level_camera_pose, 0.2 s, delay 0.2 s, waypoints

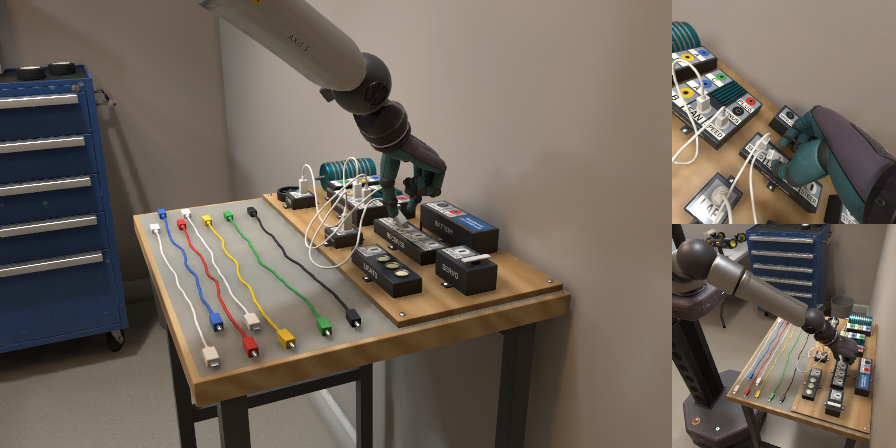R 97 305 914, -8 99 14, 81 -2 58, 11, tips 15 28 124, 15 65 126, 6 44 74, -10 41 66, -21 39 60. Base. Camera 1190, -1 34 94, 100 2 0
R524576478492599514581498558011t500500500i500500500m500500500r500500500l500500500 B500500500

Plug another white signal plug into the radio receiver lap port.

R523577480492599514581498558011t501501500m500500499r500499500
